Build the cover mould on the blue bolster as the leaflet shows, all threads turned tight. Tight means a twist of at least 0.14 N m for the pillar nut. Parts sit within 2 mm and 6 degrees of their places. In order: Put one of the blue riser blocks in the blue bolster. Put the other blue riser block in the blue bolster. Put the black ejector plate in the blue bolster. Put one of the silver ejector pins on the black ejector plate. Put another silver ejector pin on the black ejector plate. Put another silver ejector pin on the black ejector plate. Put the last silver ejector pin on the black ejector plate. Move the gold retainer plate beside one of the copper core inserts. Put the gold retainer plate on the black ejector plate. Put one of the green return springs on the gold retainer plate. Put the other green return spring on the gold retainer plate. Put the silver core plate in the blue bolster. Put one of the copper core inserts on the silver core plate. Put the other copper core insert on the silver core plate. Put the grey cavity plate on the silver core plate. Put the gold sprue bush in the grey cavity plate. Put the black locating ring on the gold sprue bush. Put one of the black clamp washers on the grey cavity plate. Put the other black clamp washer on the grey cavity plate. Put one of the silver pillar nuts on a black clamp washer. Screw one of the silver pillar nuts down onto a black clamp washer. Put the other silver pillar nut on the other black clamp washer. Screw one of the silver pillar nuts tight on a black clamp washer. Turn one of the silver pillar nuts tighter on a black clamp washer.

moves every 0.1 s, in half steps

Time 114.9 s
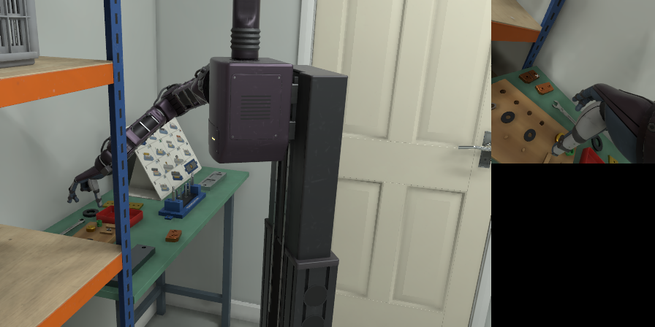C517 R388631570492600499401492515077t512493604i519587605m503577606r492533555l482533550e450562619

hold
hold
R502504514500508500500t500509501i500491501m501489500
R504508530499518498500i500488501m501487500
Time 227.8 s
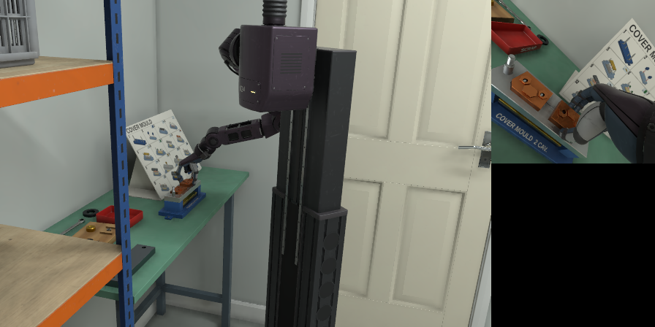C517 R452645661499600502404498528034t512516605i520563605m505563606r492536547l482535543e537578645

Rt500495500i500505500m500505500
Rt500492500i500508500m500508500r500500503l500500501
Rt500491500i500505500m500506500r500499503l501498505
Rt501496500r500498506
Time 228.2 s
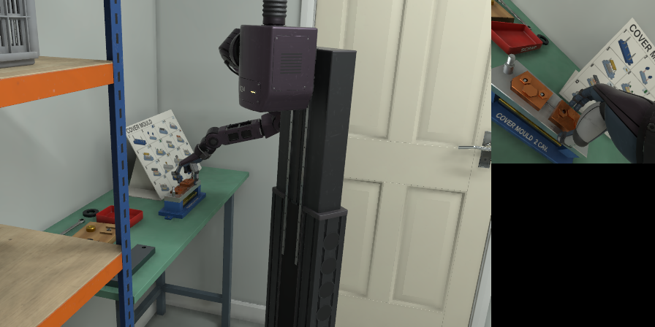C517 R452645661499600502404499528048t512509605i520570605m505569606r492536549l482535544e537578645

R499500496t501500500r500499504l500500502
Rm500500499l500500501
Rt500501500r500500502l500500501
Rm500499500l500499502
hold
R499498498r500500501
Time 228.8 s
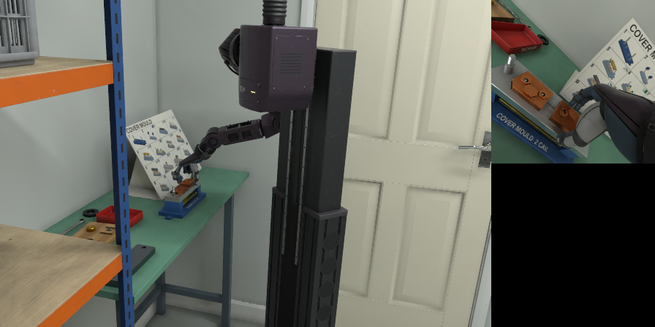C517 R452645661499600502404498528050t513508604i520570605m505571605r492534555l482532549e537578645

R501490498
R503484497498500499500
R503482497
R501482498498500499500
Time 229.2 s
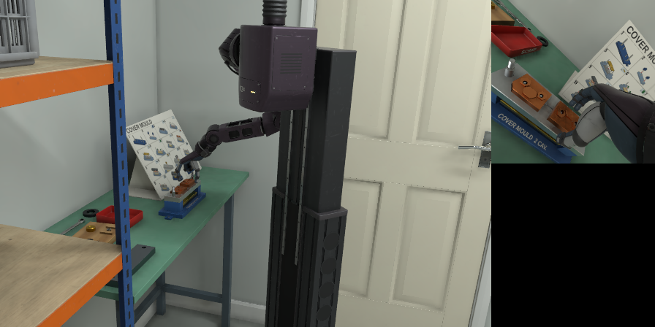C517 R453642661499600501404499528050t513508604i520570605m505570605r492534555l482532549e538576646

R501490498
hold
hold
Rt500505500i500495500m500495500
hold
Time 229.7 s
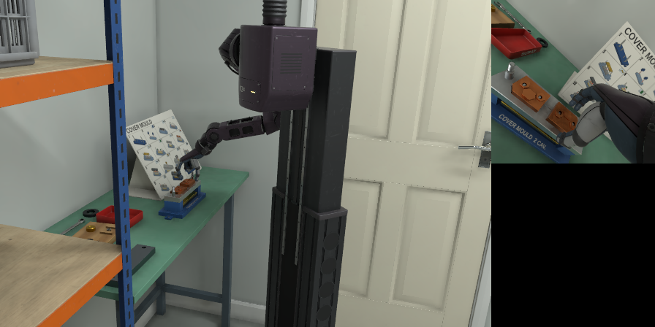C517 R453641661500600500404500528048t513509604i520569605m505569606r492534555l482532549e539576647

Rt500505500i500495500m500495500
Rt500504500i500495500m500495500
Rt500504500i500495500m500495500
Rt500504500i500495500m500494500
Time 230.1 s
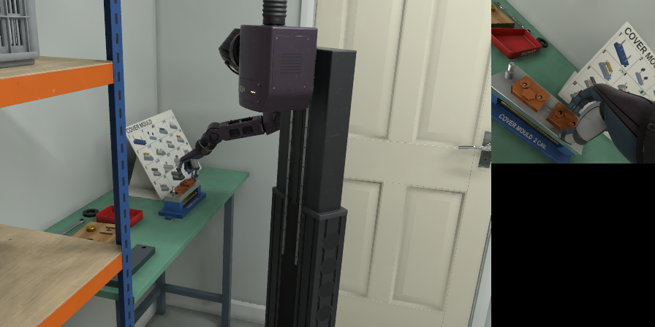C517 R453641661500600500404500528035t513515605i520562605m505562606r492534555l482532549e539576647

Rt500504500i500495500m500494500
Rt500504500i500495500m500494500
Rt500504500i500495500m500494500
Rt500504500i500495500m500494500
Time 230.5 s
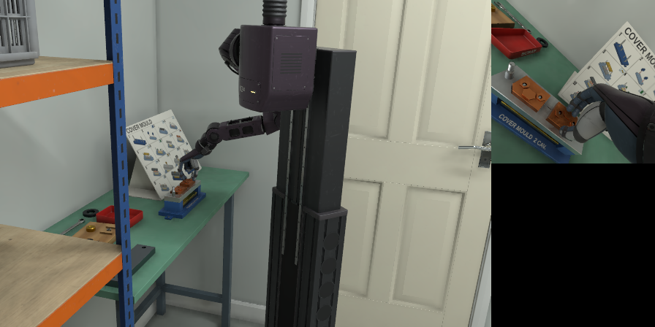C517 R453641661500600500404500528024t513519605i520556605m505555606r492534555l482532549e539576647

Rt500505500i500495500m500494500
Rt500505500i500495500m500494500
Rt500505500i500495500m500494500
Rt499505500i500495500m500494500
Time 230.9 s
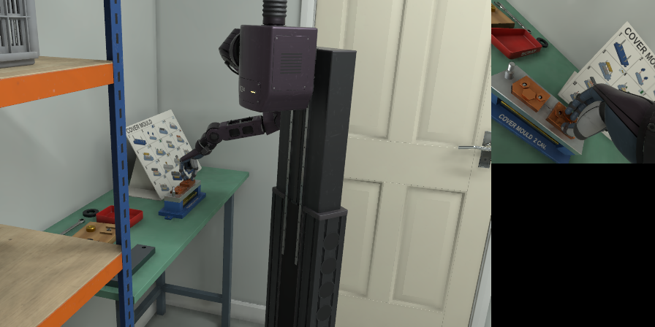C517 R453641661500600500404500528013t513524605i520551605m505548606r492534555l482532549e539576647

Rt499505500i500494500m500495500
Rt500505500i500494500
Rt500505500i500495500
Rt500506500
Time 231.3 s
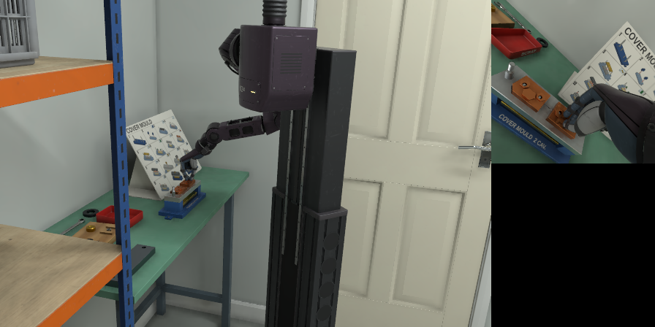C517 R453641661500600500404500528001t513530605i520544606m505542606r492534555l482532549e539576647

R499502496t500506500
R499508496t500503499i499498499m500498499
R499514498t500505498i499497499m500497498r500500499l501501499
R499516498t500503498i499498499m500498498
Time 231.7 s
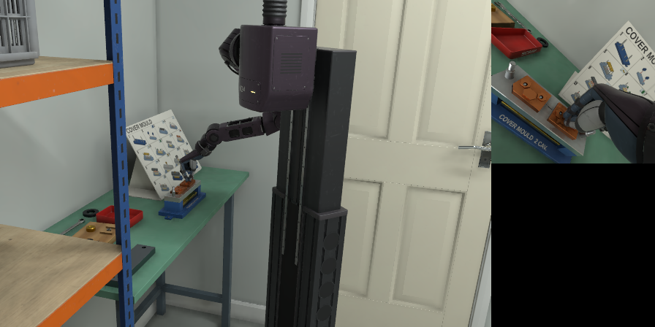C517 R453642661499600500404499528000t512534605i520541605m505542605r492534555l482533549e538576647

R502520499t501505498i500498499m500498499r500500498l500501498
R504526499r500500498
R506528498r500500498l500500498
Rr500500498
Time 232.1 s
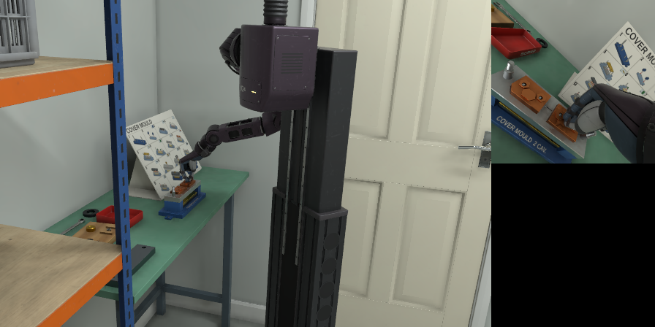C517 R452642661498600500404498528000t512533604i519539604m505540604r492534553l482534547e537576647

hold
hold
R508516498r499501499
R508504498
R505492496
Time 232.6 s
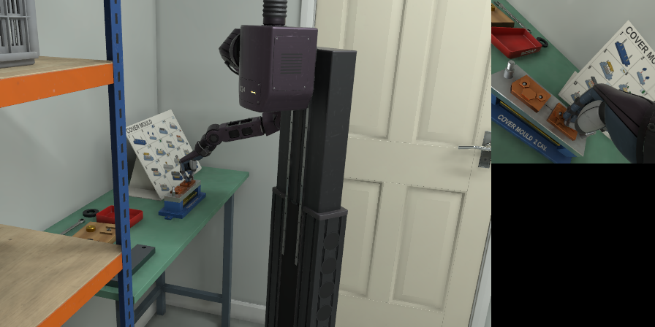C517 R453642661499600500404500528000t513534604i520541605m506541605r491535551l482533546e538576647

R503480497i499499500
R501468498
R501468496
R497480497
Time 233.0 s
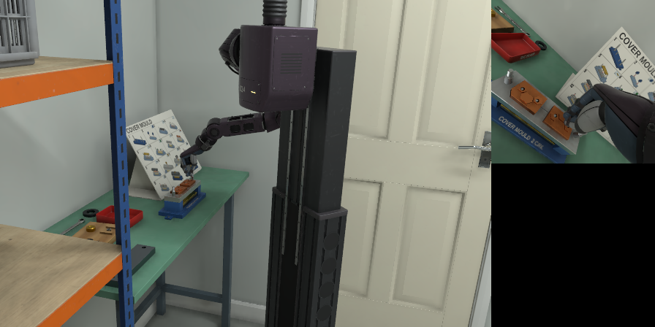C517 R453636661500600500404500528000t513534604i520542605m506541605r491535551l482533546e540574648

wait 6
R499500496
hold
hold
hold
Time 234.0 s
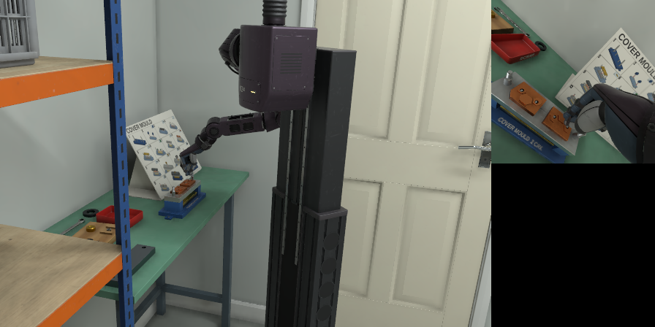C517 R453636661500600500404500528000t513534604i520541605m506541605r491535551l482533546e540574648

B502503496
B509513484
B519525467
B527535453
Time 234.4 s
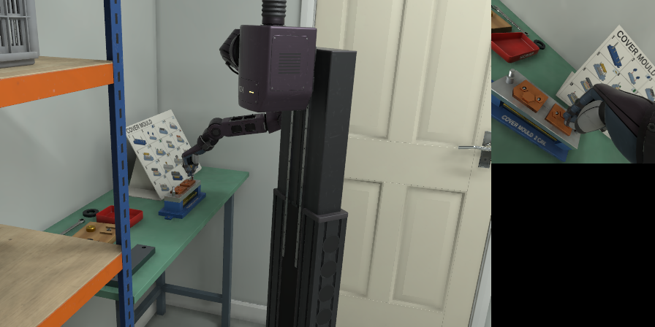C517 R456636659500600499406500533000t513534604i520541605m506541605r491535551l482533546e542574641

B532541445
B534542444
B530538449
B523530459
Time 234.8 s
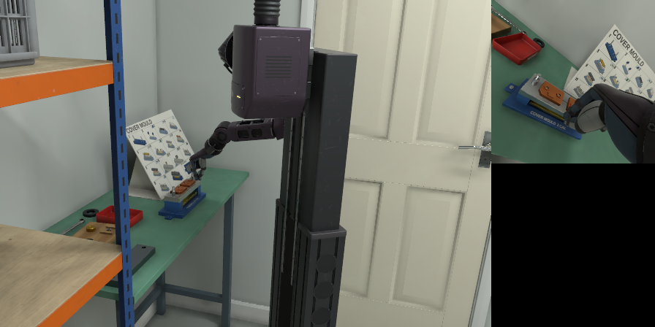C517 R464636646500600500412500548000t513534604i520541605m506541605r491535551l482533546e546574616

B514519475
hold
hold
hold
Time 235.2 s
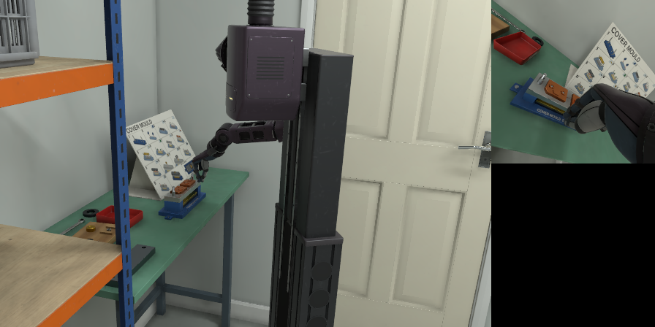C517 R466636644500600500415500552000t513534604i520541605m506541605r491535551l482533546e547574610

hold
hold
hold
hold
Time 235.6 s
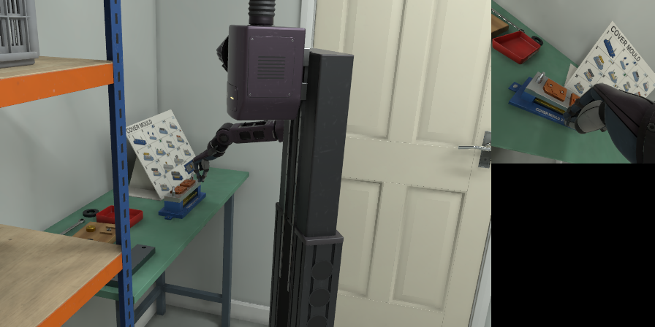C517 R466636644500600500415500552000t513534604i520541605m506541605r491535551l482533546e547574610

hold
R490504474500498500500
R478508444500496500500t500499501i501504501m500504501r500500501
R469510419500494500500t500482503i504520503m501521503r500500502l500500501e489520470
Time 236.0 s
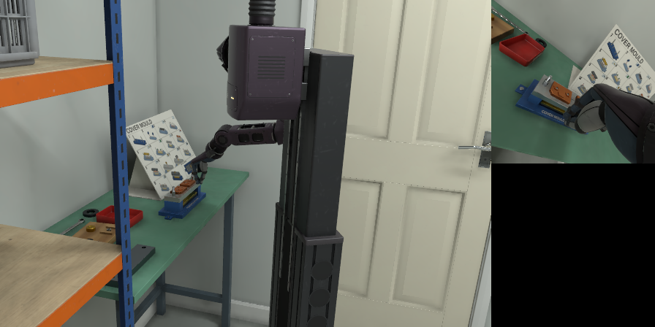C517 R464637639500600500414500551000t513534604i520542606m506542605r491535551l482533546e546577606

R465512406500494500500t500467501i501533501m500533501r500500503l500499503e490514486
R463514398500494500500t500467499i501532499m499533499l500499503e485516492
R463514398500492500500i498521497r500500502e480518495
R462514401500492500500i498510498e474520497
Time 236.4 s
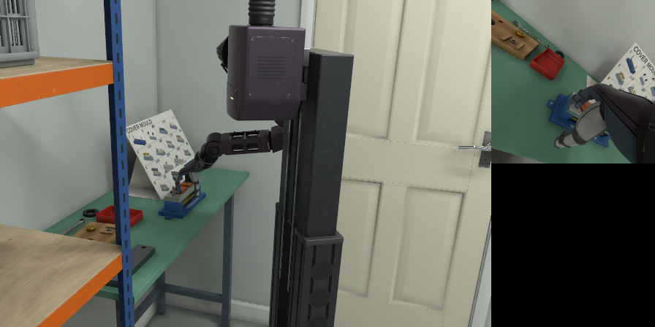C517 R457640620500600500412500547060t513503606i522575607m505576607r491535554l482532549e543580603

R462514401500492500500m500503499l501500501e466524499
R463514398499492498500r500499501e461526503
R464514400499494498500e454528505
R462514401498494501500e447530504
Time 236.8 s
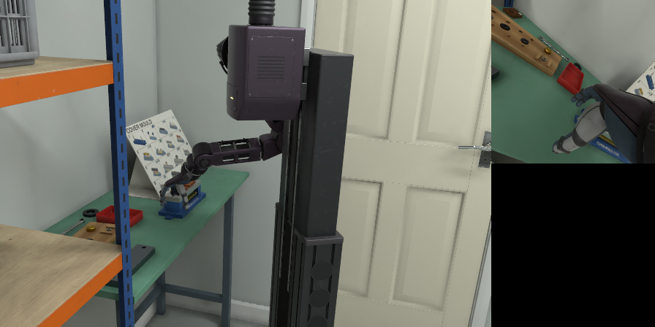C517 R448643596500600501409500542072t513497605i520581605m505582605r491534555l482532550e534586602

R462514401498492501500e440530502
R463514398500492500500e431532499
R464514400500492500500e425530492
R464514400499492498500e434528467
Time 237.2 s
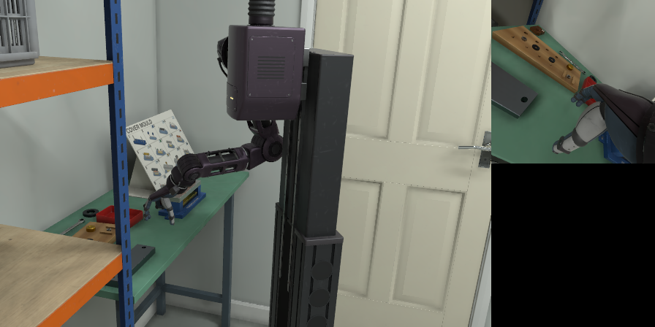C517 R441646577500600501407500537072t513497605i520581605m505582605r491534555l482532550e520593601

R464514400498492499500e446524442
R463514398498492501500e453518430
R464514400500494500500e453514428
R467512405500494500500e445510445
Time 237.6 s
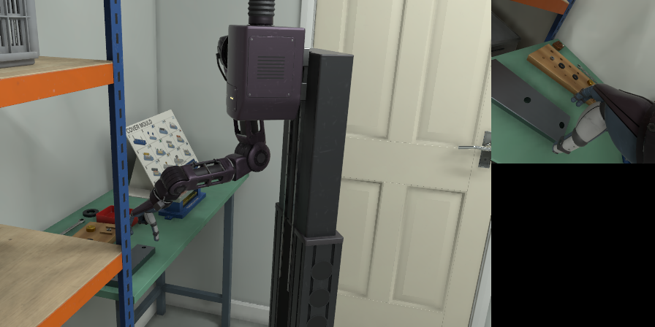C517 R432649553500600500405500532072t513497605i520581605m505582605r491534555l482532550e508597587

R470510415498494501500e439506461
R476508436498494501500e445502476
R484506457e457500487
R492504477e476500494
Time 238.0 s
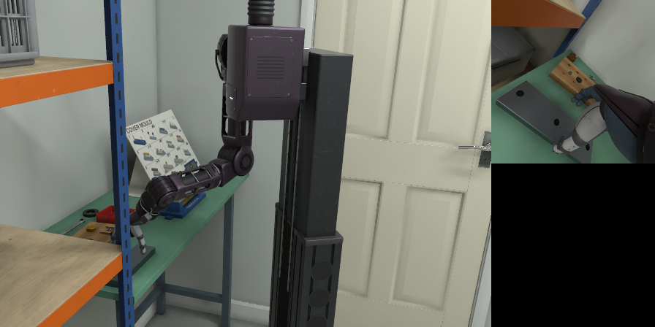C517 R426651538500600500404500528072t513497605i520581605m505582605r491534555l482532550e496598581

hold
hold
R502500499
hold
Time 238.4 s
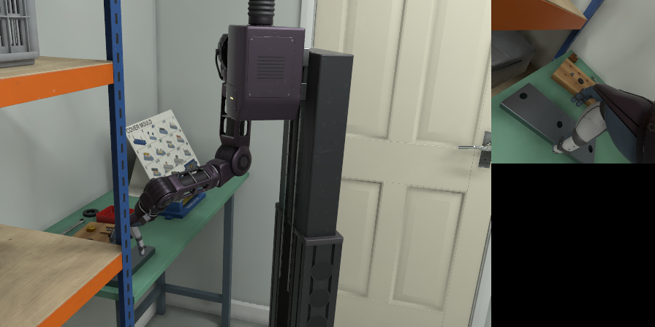C517 R426652537500600500404500528072t513497605i520581605m505582605r491534555l482532550e495598580

hold
R502500499
hold
hold
R500500500
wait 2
R504522499
R505544496
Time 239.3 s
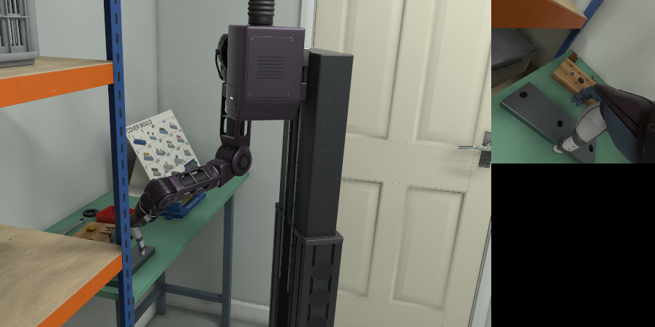C517 R427653538500600500404500528072t513497605i520581605m505582605r491534555l482532550e496598581

R503546497500498500500
R501536498
R499520498
hold
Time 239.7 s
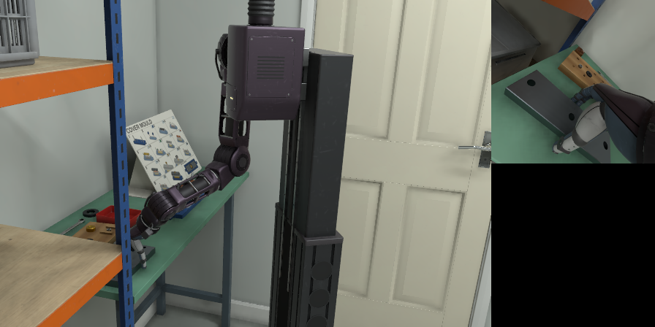C517 R427661537500600500404500527072t513497605i520581605m505582605r491534555l482532550e494598579

hold
Rt500505500i500494500m500494500
Rt500511500i500488500m500488500
Rt500511500i500489500m500488500
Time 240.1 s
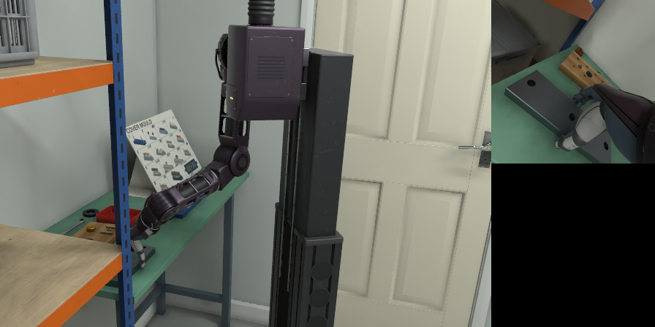C517 R427661537500600500404500527057t513504605i520573605m505573605r491534555l482532550e494598579

Rt500509500i500496500m500495500
Ri500498500m500497499
R502500499t501524497i499489499m500489498r500500498l500500498
Rt503540490i498480497m500481495
Rt504544487i498477496m499478494r500500497l501500498
Rt504545485i498475495m499476493l501500498
Rr500500498
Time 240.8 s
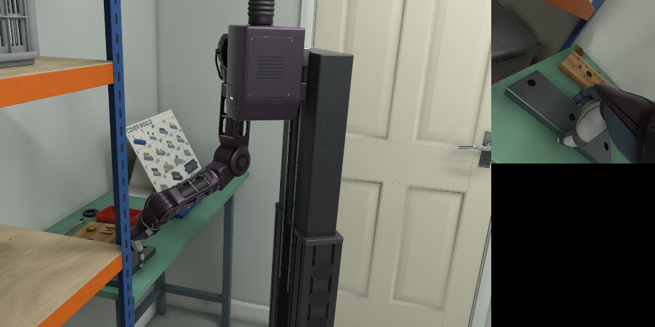C517 R427661537500600500404500527052t513508605i519572605m505572605r492534552l483532547e495598579

Rr500500498l500500498
Rt503539489i499478497m500479495r500500498l500500498
Rt502531493i499483498m500483496r500500498
R499498498t501522497i500487499m500487498r500500498l500501498
R501492498t500514499i500492500m500491499r500501498
R502484501t500511499i500493500m500493499r500501498
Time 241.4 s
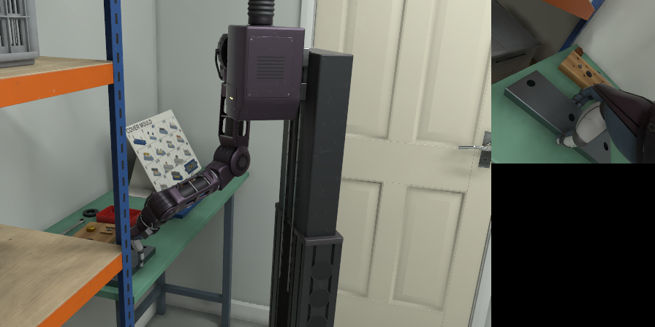C517 R427661537500600500404500527053t513506605i520571605m505572605r492534549l482533544e495598580

R503474520t500513499l500501499
R508466543t501525497i499488499m499487498r500501500
R513460569t503540490i498480497m499480495l500501500
R517456582t504546485i498476495m499477493r500501500e528496577
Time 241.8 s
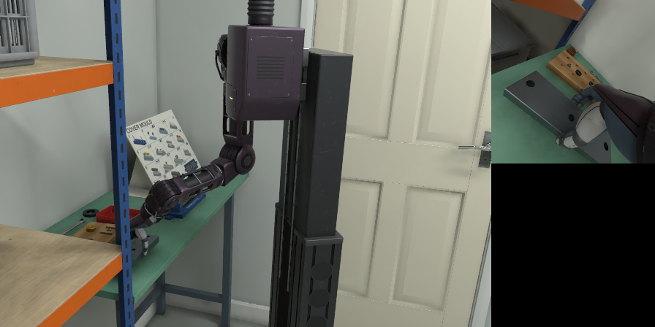C517 R428656544500600500404500527053t513506605i520571605m505571605r492535548l482534543e499598588

R519456590t504546485r500501499l500501500e528490586
R518460593m500477493e528484584
R518460593t504545485l500500499e527478582
R518460593t503539489i499480497m500480495e525472582
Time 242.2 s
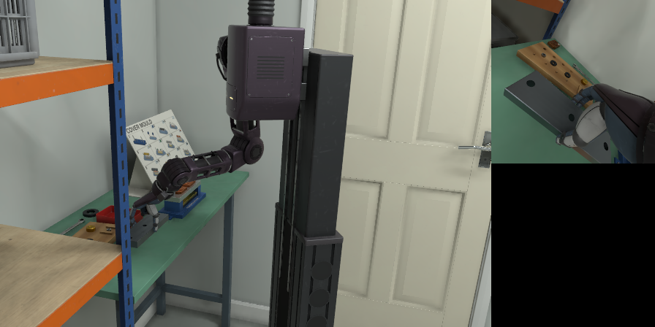C517 R433646567500600499404500527051t513507605i520571605m505571605r492536547l481535543e506595607

R517462591t502530494i499484498m499484497r500501499l500500499e523466583
R518462593t501521497i499489499m499489498e521460583
R517462591t500516499i499492500m500491499e521452583
R518462593t500512499i499494500m500493499e521442583
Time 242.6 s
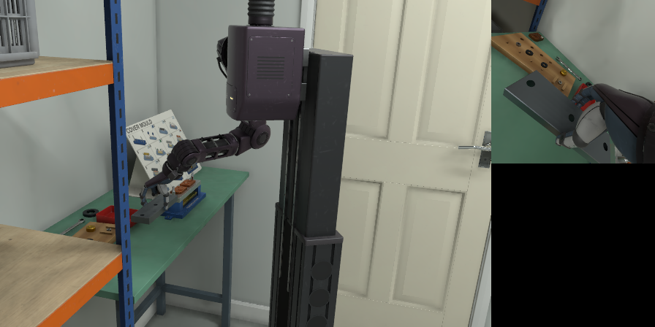C517 R437638588500600499404500527053t513505605i520571605m505571605r492537547l481535542e512586625

R518466593t501515499i499493500l501500501e521434581
R518470593t502527496i499487499m500487497r500499501e519428576
R518480595t503541490i499480497m499480495e520424569
R517490591t504546485i498476495m499477493e518426557
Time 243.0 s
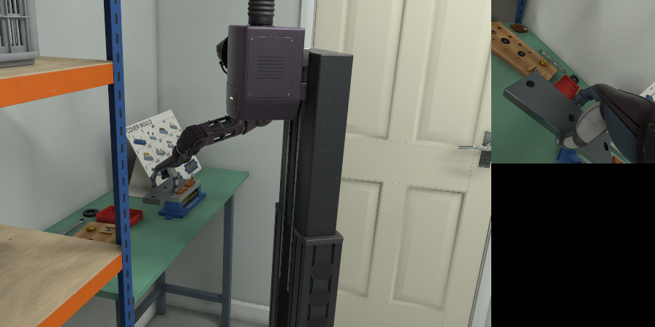C517 R441632609500600499404500527052t513506605i520571606m505571605r492536547l482535543e517570642

R509496554t504546485e509456531
R503496518m500477493
R499498498t504545485r499501499
Rt503539490i499480497m500480495
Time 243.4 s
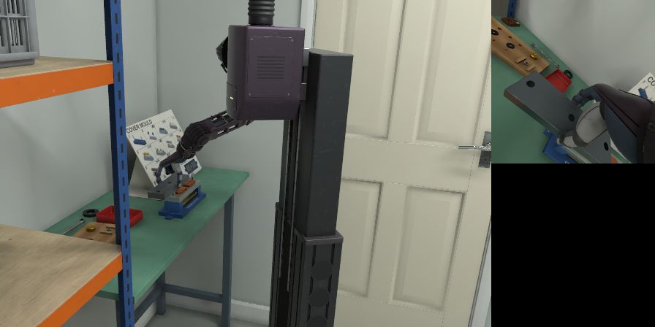C517 R442632616500600499404500527051t513507605i520571605m506571605r492536547l482535543e518564646

Rt502530494i499485498m499485496l500500499
Rt501521497i499489499m499489498r500500499e523518477
Rt501514499i499493500m500492499e542538451
Rt501511500i500494500m500494499e545544438
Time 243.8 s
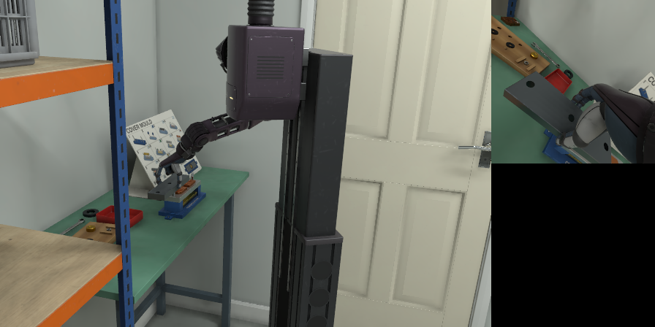C517 R442632616500600499404500527053t513505605i520571606m505571606r491536546l482535542e523569641

Rt501514499m500493499r500500501l500500501e541544430
Rt502527496i499487499m500487497e534544428
Rt503542489i498480497m499480495e526542424
Rt504547485i498476495m499477493e519540420
